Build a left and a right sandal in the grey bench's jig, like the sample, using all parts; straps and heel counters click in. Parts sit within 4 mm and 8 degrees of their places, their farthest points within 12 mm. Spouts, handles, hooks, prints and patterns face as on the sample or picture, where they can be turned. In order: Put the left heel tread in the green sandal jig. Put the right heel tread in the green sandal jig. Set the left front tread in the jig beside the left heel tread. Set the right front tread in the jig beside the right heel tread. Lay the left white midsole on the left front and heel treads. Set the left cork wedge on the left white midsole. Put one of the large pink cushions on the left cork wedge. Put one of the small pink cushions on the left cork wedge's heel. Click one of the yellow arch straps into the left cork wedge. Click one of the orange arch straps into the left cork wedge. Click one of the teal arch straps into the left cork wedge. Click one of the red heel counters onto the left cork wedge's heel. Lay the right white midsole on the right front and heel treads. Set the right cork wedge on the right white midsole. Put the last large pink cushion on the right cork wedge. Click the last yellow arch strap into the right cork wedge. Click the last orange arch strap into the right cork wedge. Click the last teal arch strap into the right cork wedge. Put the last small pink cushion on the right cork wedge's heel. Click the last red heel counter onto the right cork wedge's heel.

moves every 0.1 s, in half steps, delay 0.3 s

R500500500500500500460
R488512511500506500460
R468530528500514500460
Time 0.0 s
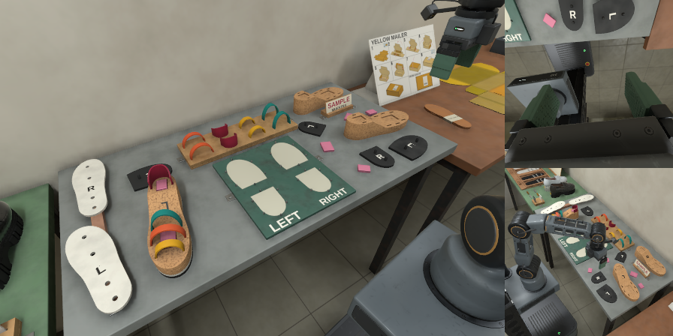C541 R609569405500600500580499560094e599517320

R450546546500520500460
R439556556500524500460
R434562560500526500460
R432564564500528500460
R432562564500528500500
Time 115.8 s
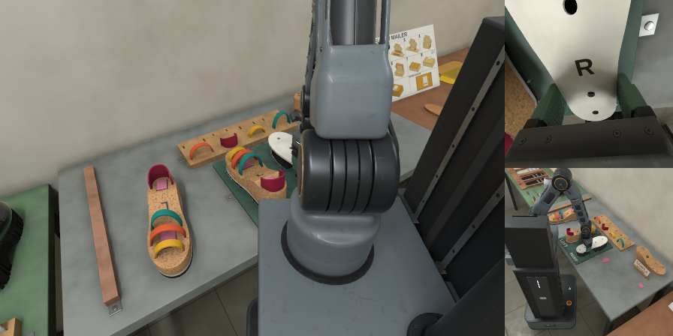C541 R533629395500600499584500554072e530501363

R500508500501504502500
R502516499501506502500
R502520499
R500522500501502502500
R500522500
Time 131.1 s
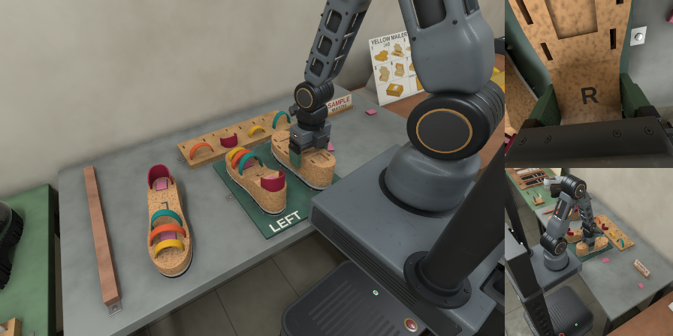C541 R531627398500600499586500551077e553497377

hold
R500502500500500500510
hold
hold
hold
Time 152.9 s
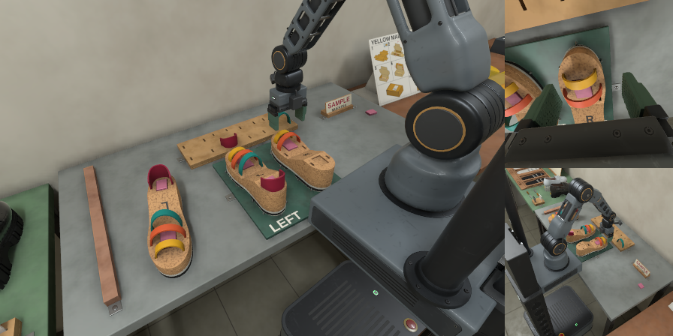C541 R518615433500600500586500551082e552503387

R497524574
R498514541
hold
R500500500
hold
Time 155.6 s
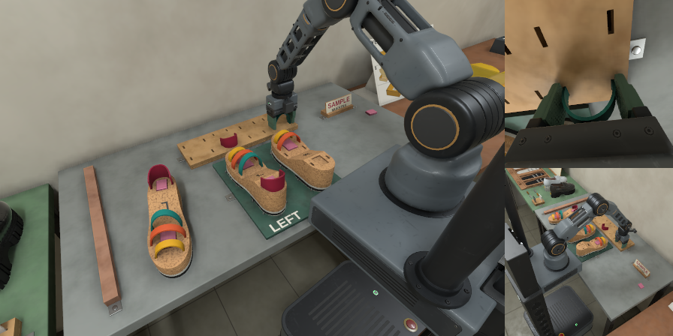C541 R517635460500600500586500551067e547526408

R510424421
R511426416500498500500
R512434410497496500500
R511444403497494500500
R513468395
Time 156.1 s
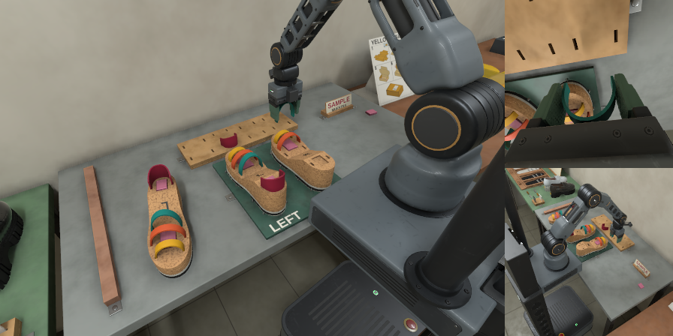C541 R518617447500600501586500551067e551511397

R513496392
R511526399
R510548414
R505564449
R502564482500500500500
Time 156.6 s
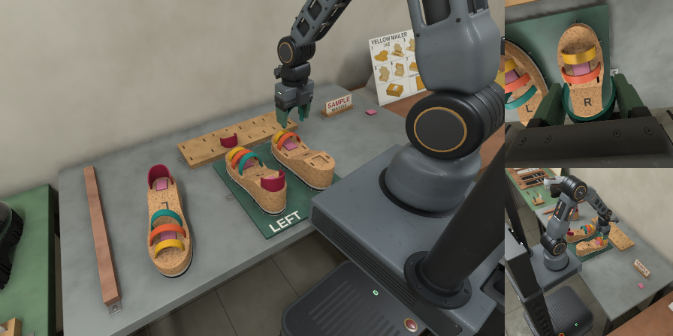C541 R522610418500600500584500554067e558495376

R500542497
R500516500
hold
hold
hold
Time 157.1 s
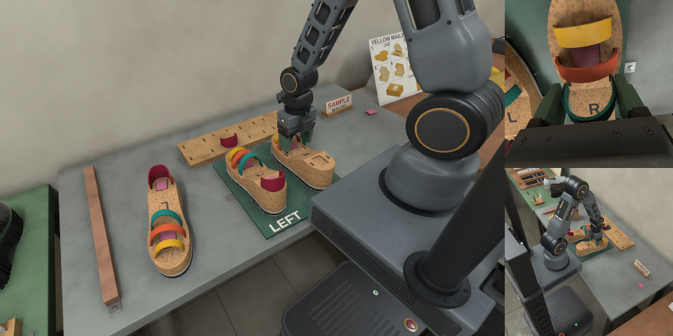C541 R523622411500600500584500554067e552499380

hold
R501508502501504502500
R501518502503508500500
R500524500
R500526500
R500532500
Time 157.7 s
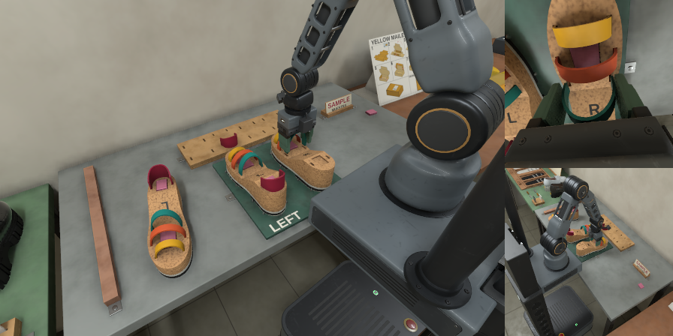C541 R523623411500600500585500553067e552499380

R500534500
R500534500
hold
hold
R500520500
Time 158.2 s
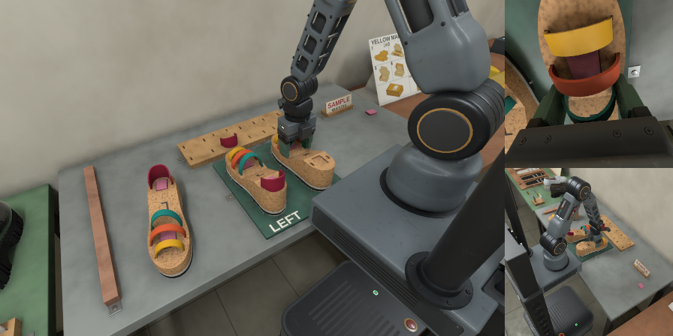C541 R523627411500600501586499551067e549502383

R500506500500500500515
R500504500
hold
hold
hold
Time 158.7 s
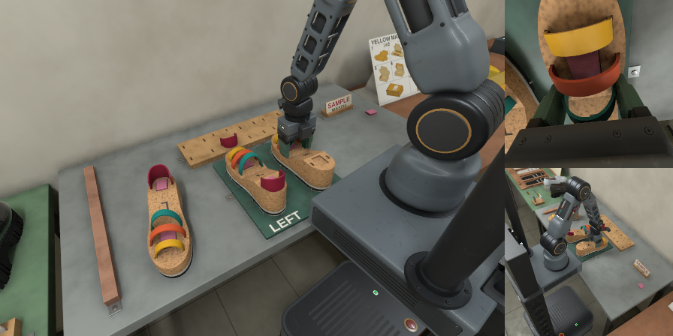C541 R523627411500600501586500551067e550502383

hold
hold
hold
hold
R500478500
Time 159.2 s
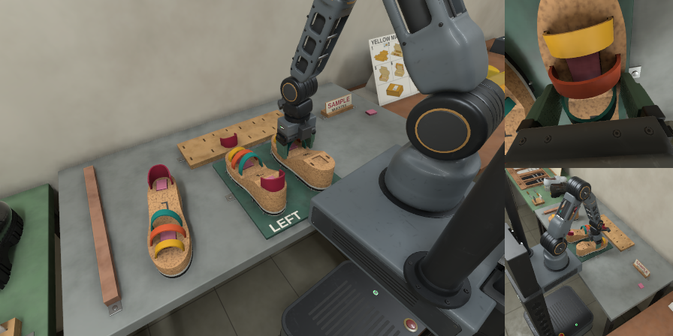C541 R523628411500600501586500551082e549502383

R500454500
R500434500
R500430500
R500438500
R500454500
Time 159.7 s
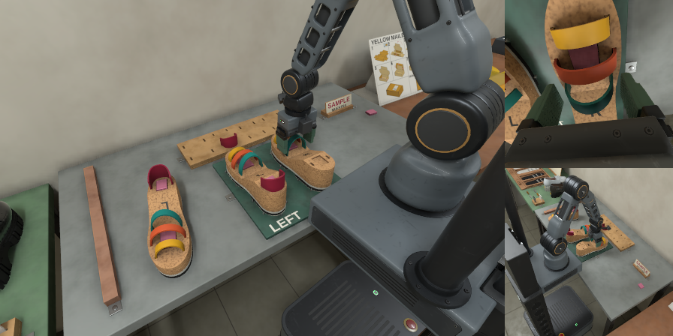C541 R523621411500600501586499551082e552499380

R501476502
R500492503
hold
hold
B499500500
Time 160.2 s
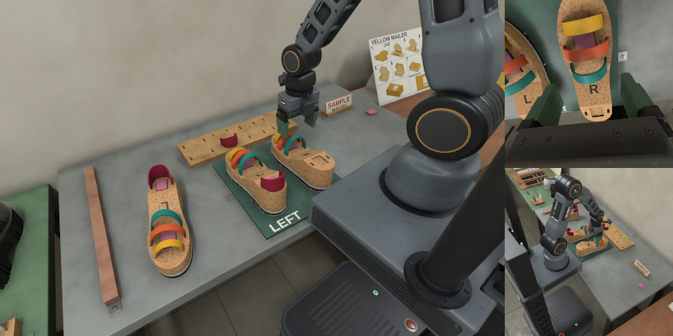C541 R523609411500600501586499551082e560493372

B491500500
B478500500
B468500500
B470500500
B483500500
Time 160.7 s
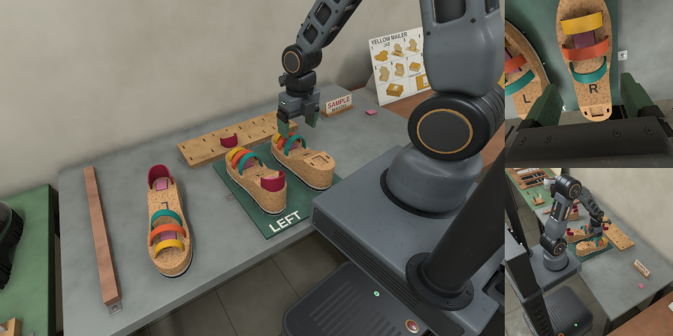C541 R524609410500600501586499551082e560493371

hold
hold
hold
hold
hold
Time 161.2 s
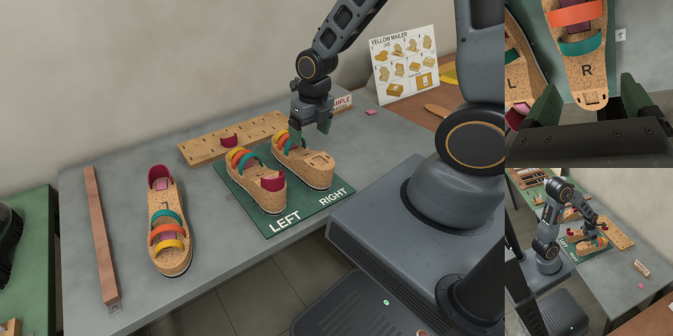C541 R530609401500600501586499551082e567493362

hold
hold
R525500524500514500460
R549502551500530500460
R565504569500542500460
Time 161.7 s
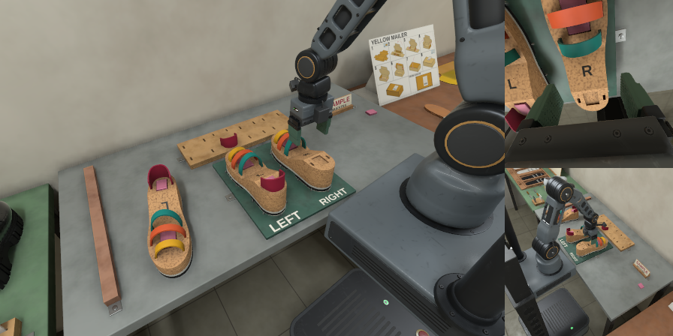C541 R530609401500600501586499551082e567493362

R573506578500548500500
R576514581500550500468
R578520582500550500500
R577524580500548500500
R576526578500548500500
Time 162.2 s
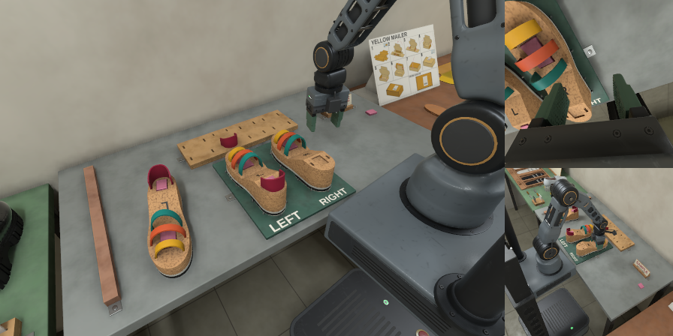C541 R547611419500600501599500516055e572495371

R574526579502548499500
R576526581500550497500
R576526581500550500500
R576526581500550500500
R578528582500550500500
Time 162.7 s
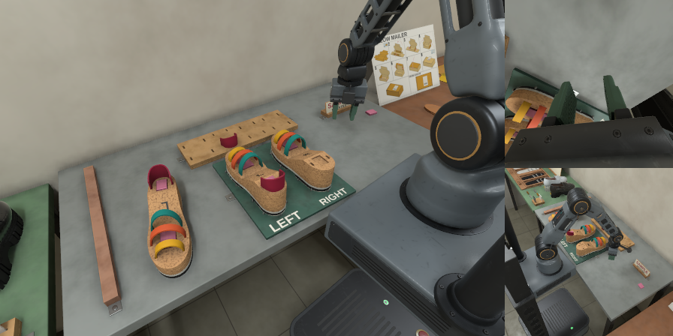C541 R565616439500600500597500476041e577501383

R578528582502548499500
R576526581502548499500
R574526579500548500500
R574526579500548500500
R573526578502548499500
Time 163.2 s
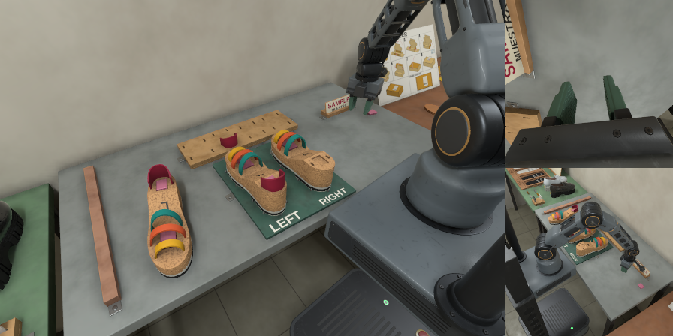C541 R585623460500600500577500436041e586513398

R565522569502542499500
R551518554502532499500
R527510530502518499500
R508504511
R498500501500502500500
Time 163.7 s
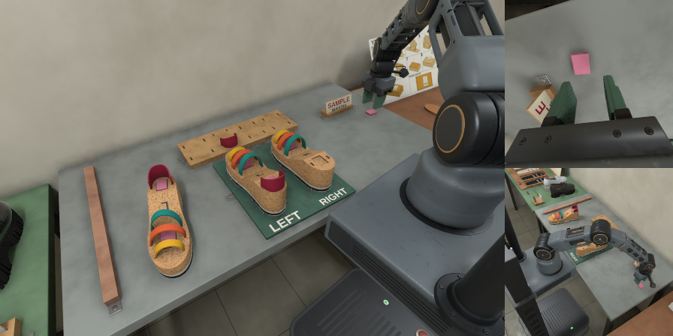C541 R603630480499600500545500411041e595531409

hold
hold
R498518501
R497534502501498502500
R497544502
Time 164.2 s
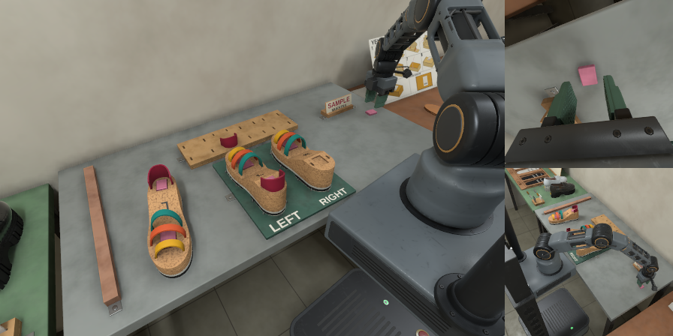C541 R605631483500600500540500408041e597536411

R498538501
R499524498
R500508500
hold
R500500500500500500483
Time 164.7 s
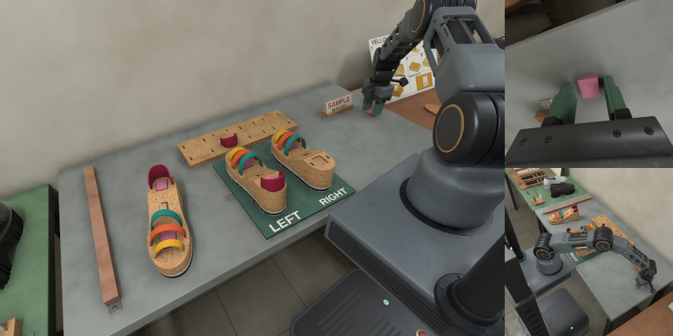C541 R604639483499600500540501408041e597541413

hold
hold
hold
hold
hold
hold
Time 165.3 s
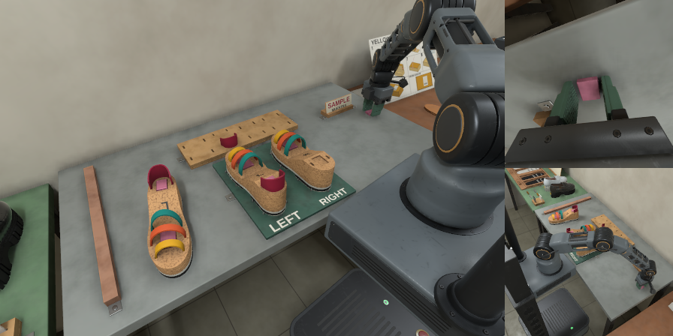C541 R604640483499600500540501408031e597542413

hold
R493480490500496500500
R484462477500488500500
R462458451502474499500
R443468425500462500500
R437472412500456500500
R436472411500456500500
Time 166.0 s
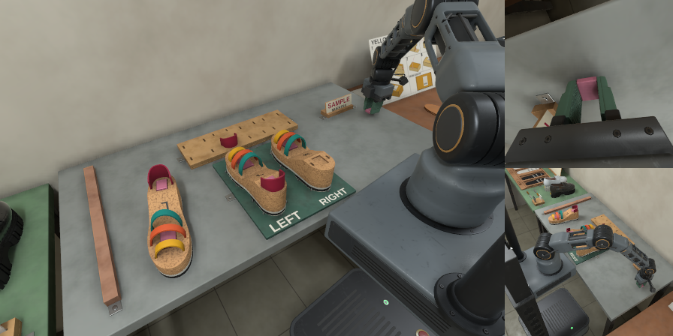C541 R603636481499600501544501410025e596537412

R435472409500454500500
R435472409497454500500
R435472409497454500500
R433472410500454500500
R433472410500454500500
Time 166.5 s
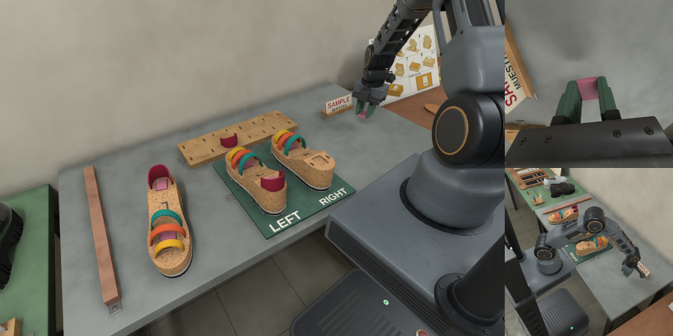C541 R587628459499600501574501433025e588516400

R433472410498454501500
R433474410498454501500
R433474410498454501500
R435472409499454498500
R436472411499454498500
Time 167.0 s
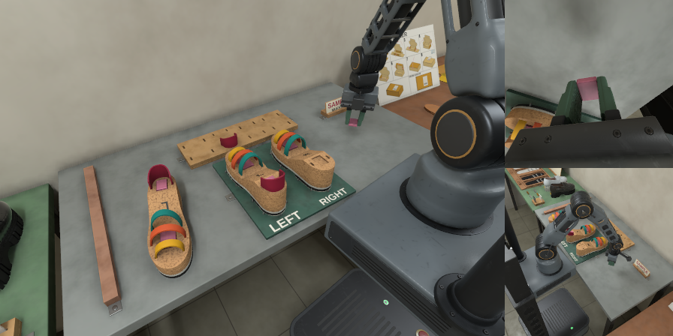C541 R568620432499600501596501474025e578500382

R433472410498454501500
R431476411498456501500
R432490413498454501500
R435506414498454501500
R442514423498462501500
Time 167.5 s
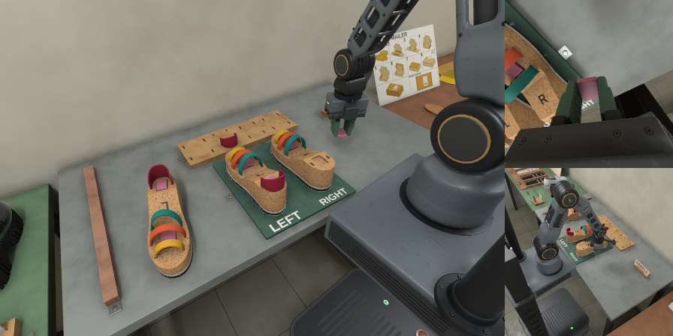C541 R551612407500600501599500516025e574492364

R454516440498470501500
R473510465500482500500
hold
R497500500498500501500
hold
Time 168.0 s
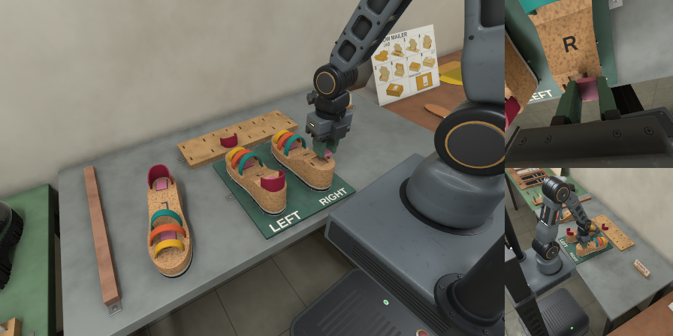C541 R538614389500600500589500546025e569491358

hold
R498508501500496500500
R498516501500494500500
R498520501
R500516500
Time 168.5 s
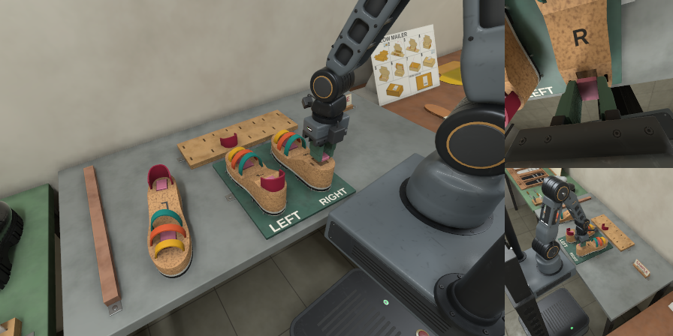C541 R537614387500600500587500549025e568491358

R500510500
hold
hold
hold
R500500500500500500508
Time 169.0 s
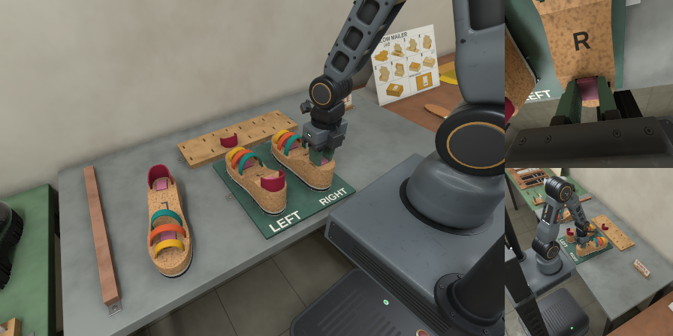C541 R537618387500600500586500551025e565493361

hold
hold
hold
hold
hold
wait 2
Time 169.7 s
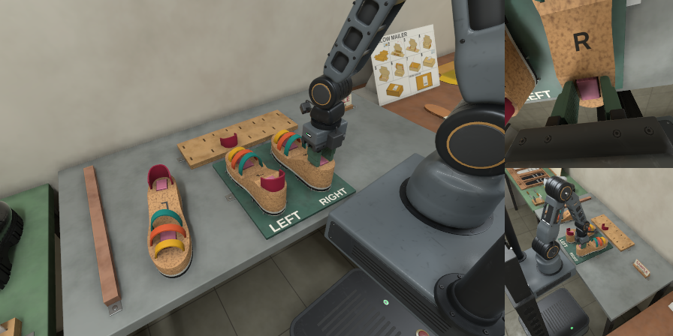C541 R537618387500600500586500551033e565493361

R490482510500500500536
R474464521
R446458541
R423466558
R410480567
R409490568
R411496569
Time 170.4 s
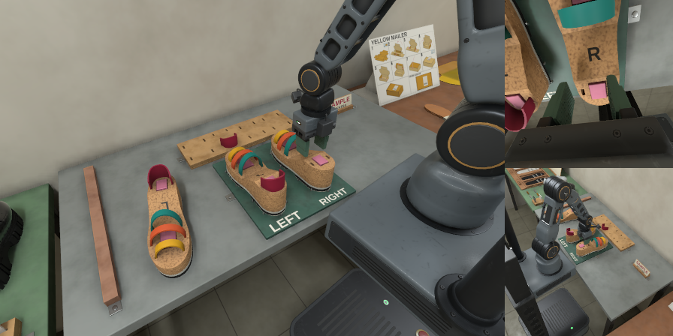C541 R529612393500600500586500551053e566493360

R410502570
R410516570
R410528567
R412534566
R414536565
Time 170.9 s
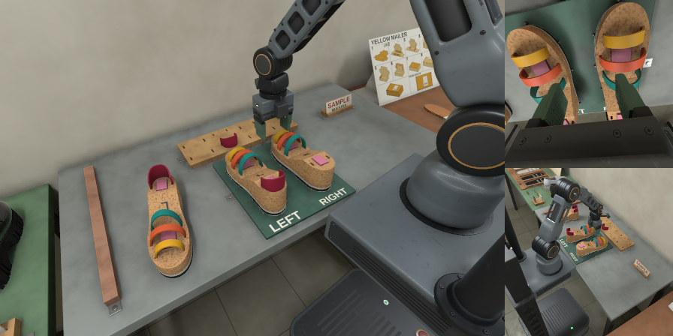C541 R504610411500600500586500551069e553501370

R415540566
R418542564
R428536554
R443528544
R467516526
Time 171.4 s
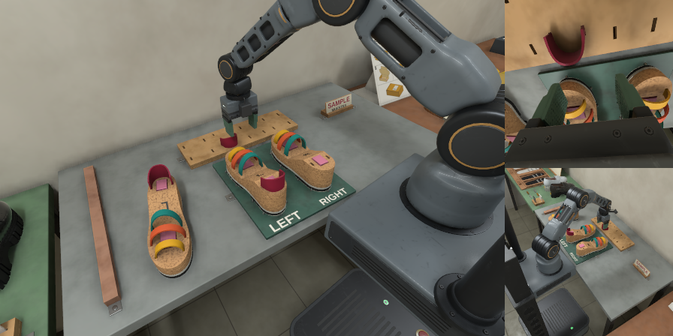C541 R481619428500600500586500551069e538522382

hold
hold
hold
R500522500
R500544500
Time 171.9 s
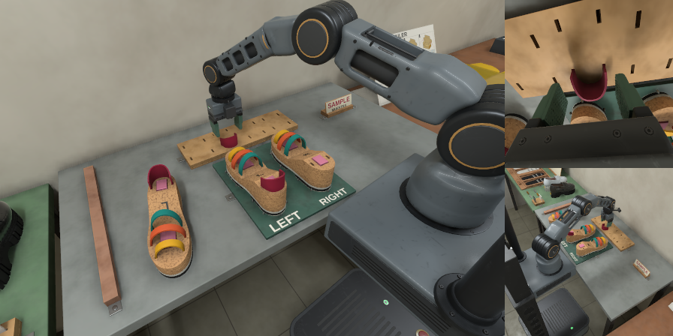C541 R471624436500600500586500551069e531540387

R500554500
R500548500
R500528500
R500510500
hold
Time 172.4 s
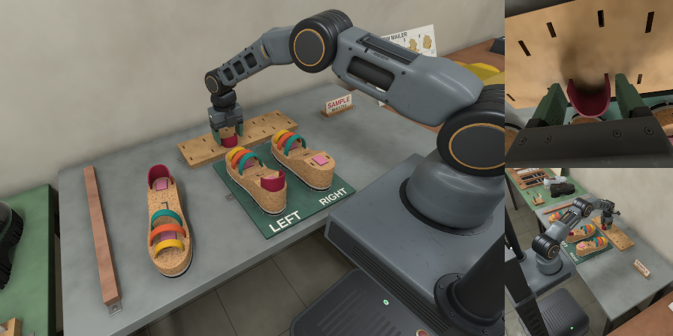C541 R471633436500600500586500551069e530544388

R500500500500500500474
hold
hold
hold
hold
hold
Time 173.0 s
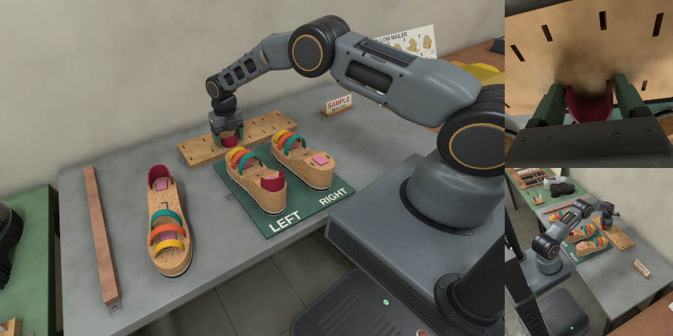C541 R471635436500600500586500551066e529546388

hold
hold
R503478498
R510454493
R531438478
R552436460499498498500
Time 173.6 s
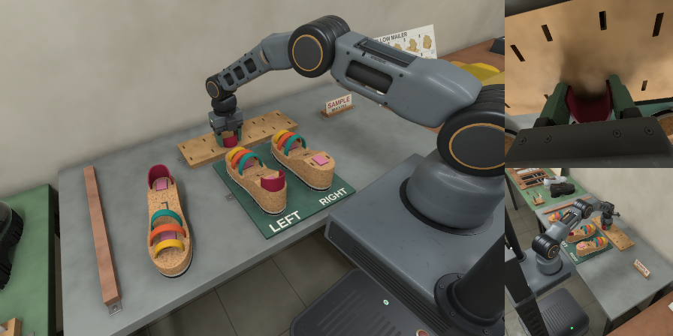C541 R471635436500600500586500551055e529546388

R567432449
R573432445
R578440441499498498500
R582448439497496500500
R583454438
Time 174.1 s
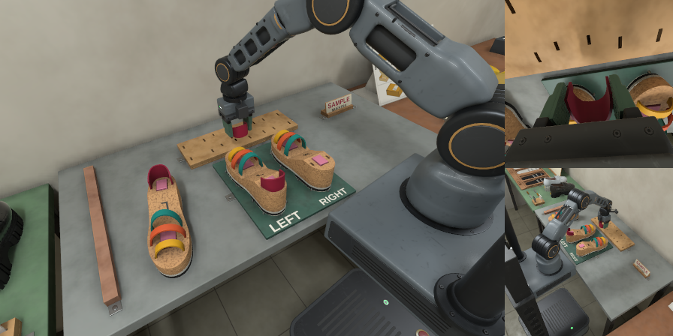C541 R482619427500600500586500552055e536525383

R585458436499498498500
R585466434
R587476432
R588492434
R588506434
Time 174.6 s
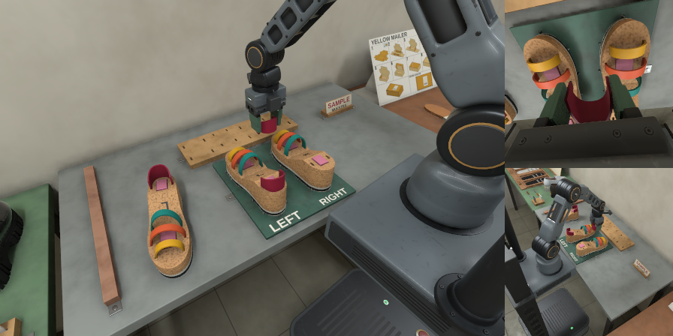C541 R504606411500600499584501554055e552503371

R588522434
R583532438
R570536447
R552532460
R530520476
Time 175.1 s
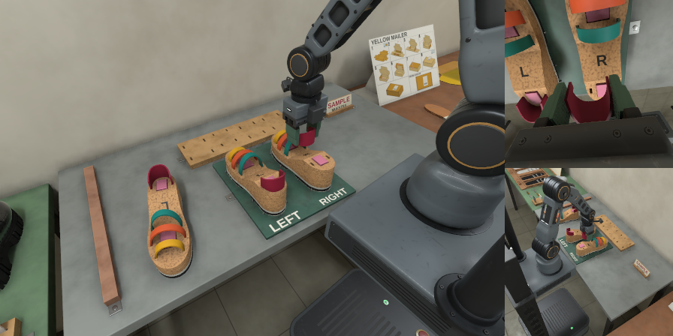C541 R528607394500600499584500554055e567492359

hold
hold
hold
R500510500500506500500
R500520503499510498500
